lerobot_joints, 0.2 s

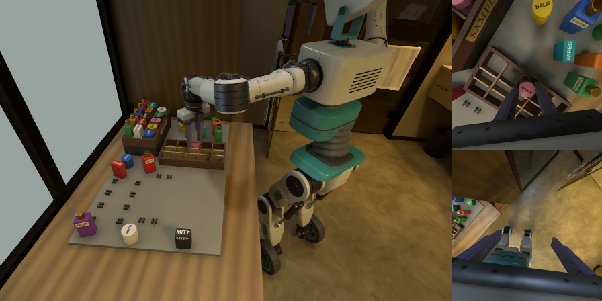R joints 152 20 -113 86 -34 99 -122, 362 -87 442, 0 0 -100, 0 -100 0, 128. L joints 68 107 -84 118 89 -74 21, 272 505 63, 0 0 -100, 16 -99 0, 41. Torso joints 353. Base. Camera -470 880 664, 64 -47 -61, -55 -83 6
{"right_j1.pos": 152.1, "right_j2.pos": 19.9, "right_j3.pos": -113.2, "right_j4.pos": 85.5, "right_j5.pos": -33.7, "right_j6.pos": 99.0, "right_j7.pos": -122.3, "right_grip.pos": 100, "left_j1.pos": 67.6, "left_j2.pos": 106.7, "left_j3.pos": -83.6, "left_j4.pos": 117.8, "left_j5.pos": 88.6, "left_j6.pos": -73.7, "left_j7.pos": 20.6, "left_grip.pos": 32, "t1.pos": 353.3, "forward.pos": 0.0, "left.pos": 0.0, "turn_left.pos": 0.0}

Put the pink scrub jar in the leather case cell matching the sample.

{"right_j1.pos": 152.1, "right_j2.pos": 19.9, "right_j3.pos": -113.2, "right_j4.pos": 85.5, "right_j5.pos": -33.7, "right_j6.pos": 99.0, "right_j7.pos": -122.3, "right_grip.pos": 100, "left_j1.pos": 67.6, "left_j2.pos": 106.7, "left_j3.pos": -83.6, "left_j4.pos": 117.8, "left_j5.pos": 88.6, "left_j6.pos": -73.7, "left_j7.pos": 20.6, "left_grip.pos": 44, "t1.pos": 353.2, "forward.pos": 0.0, "left.pos": 0.0, "turn_left.pos": 0.0}
